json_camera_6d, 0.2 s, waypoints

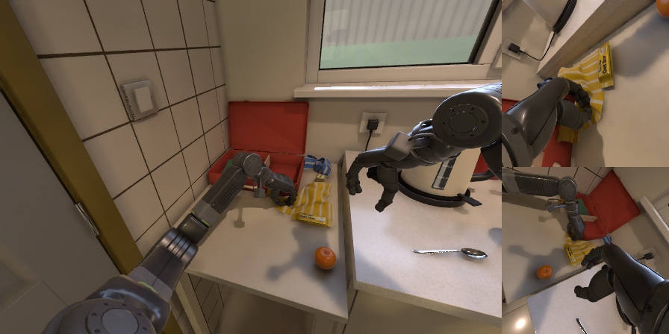R 244 62 430, 7 86 50, -35 -45 82, 46, tips 15 17 124, 24 77 125, 6 78 125, -10 40 66, -21 39 60. L 113 128 726, 10 75 66, -99 16 -3, 7, tips 17 -40 121, 23 -63 124, 6 -61 123, -10 -40 62, -21 -39 56. Base. Head 44 26. Camera 1338, -7 -86 -50
{"right": {"position": [0.244, 0.062, 0.430], "rotation": [-0.934, 0.233, -0.270, -0.349, -0.447, 0.823], "gripper": 0.046, "thumb": [0.015, 0.017, 0.124], "index": [0.024, 0.077, 0.125], "middle": [0.006, 0.078, 0.125], "ring": [-0.010, 0.040, 0.066], "little": [-0.021, 0.039, 0.060]}, "left": {"position": [0.113, 0.128, 0.726], "rotation": [0.129, 0.646, -0.752, -0.986, 0.162, -0.030], "gripper": 0.007, "thumb": [0.017, -0.040, 0.121], "index": [0.023, -0.063, 0.124], "middle": [0.006, -0.061, 0.123], "ring": [-0.010, -0.040, 0.062], "little": [-0.021, -0.039, 0.056]}, "base": [0.000, 0.000, 0.000], "head": [0.771, 0.451]}

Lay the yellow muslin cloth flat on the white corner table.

{"right": {"position": [0.244, 0.062, 0.430], "rotation": [-0.937, 0.230, -0.261, -0.341, -0.451, 0.825], "gripper": 0.046, "thumb": [0.015, 0.016, 0.124], "index": [0.024, 0.077, 0.125], "middle": [0.006, 0.078, 0.125], "ring": [-0.010, 0.040, 0.066], "little": [-0.021, 0.039, 0.060]}, "left": {"position": [0.107, 0.131, 0.727], "rotation": [0.128, 0.647, -0.752, -0.987, 0.157, -0.033], "gripper": 0.012, "thumb": [0.015, -0.035, 0.124], "index": [0.024, -0.062, 0.126], "middle": [0.006, -0.059, 0.126], "ring": [-0.010, -0.040, 0.066], "little": [-0.021, -0.039, 0.060]}, "base": [0.000, 0.000, 0.000], "head": [0.768, 0.451]}
